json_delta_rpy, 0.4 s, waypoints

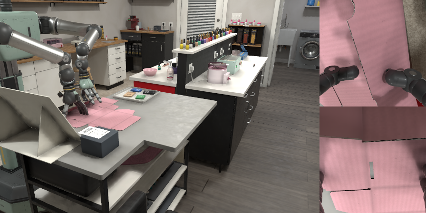R 593 -106 17, 7 1 -100, 1 100 1, 126, tips 0 -76 145, 23 76 146, 0 74 147, -23 74 146. L 539 77 30, 17 -6 -98, -92 35 -18, 30, tips 0 23 126, 23 -103 129, 0 -24 130, -23 -103 129. Base. Camera 1582 -1079 588, -41 84 -36, 90 44 1

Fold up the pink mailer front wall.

{"right": {"position": {"x": -4.8, "y": -0.9, "z": -18.6}, "rotation": {"roll": -0.5, "pitch": 0.2, "yaw": 1.5}, "grip": 0.92, "thumb": {"thumb_x": 0.0, "thumb_y": 18.3, "thumb_z": 5.9}, "index": {"index_x": 0.0, "index_y": -21.6, "index_z": 7.2}, "middle": {"middle_x": 0.0, "middle_y": -3.8, "middle_z": 0.9}, "ring": {"ring_x": 0.0, "ring_y": -0.3, "ring_z": 0.1}}, "left": {"position": {"x": 13.9, "y": -1.3, "z": -12.6}, "rotation": {"roll": 0.1, "pitch": -0.2, "yaw": -0.1}, "grip": 0.22, "thumb": {"thumb_x": 0.0, "thumb_y": -2.1, "thumb_z": 2.3}, "index": {"index_x": 0.0, "index_y": -0.7, "index_z": -0.8}, "ring": {"ring_x": 0.0, "ring_y": -0.2, "ring_z": 0.3}}, "base": {"forward": -0.2, "left": 0.0, "turn_left": 0.0}}
